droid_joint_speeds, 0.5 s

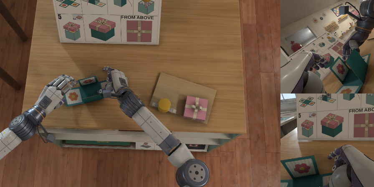R joints 78 21 -78 68 58 -36 75, 760 10 737, 16 67 -73, 99 -14 9, 55, tips 18 -1 125, 15 95 126, 6 44 74, -10 40 66, -21 39 60. L joints 82 51 -87 96 38 -12 46, 693 132 790, 55 -38 -74, -58 46 -67, 86, tips 12 6 124, 21 -96 126, 4 -96 126, -13 -96 121, -28 -96 106. Torso joints 414. Base. Camera 330 -146 2023, 28 0 -96, 2 -100 1

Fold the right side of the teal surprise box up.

[0.00, 0.00, 0.00, 0.00, 0.00, 0.00, 0.00, 0.40, -0.005, -0.002, -0.003, 0.000, 0.000, 0.000, 0.000, 0.000, 0.000, 0.000, 0.000, 0.000, 0.000, 0.000, 0.000, 0.15, 0.00, -0.08, 0.01, 0.14, -0.03, -0.04, 0.20, 0.005, -0.006, 0.000, 0.000, 0.000, 0.000, 0.000, 0.000, 0.000, 0.000, 0.000, 0.000, 0.000, 0.000, 0.000, 0.000, 0.000, 0.000, 0.000]
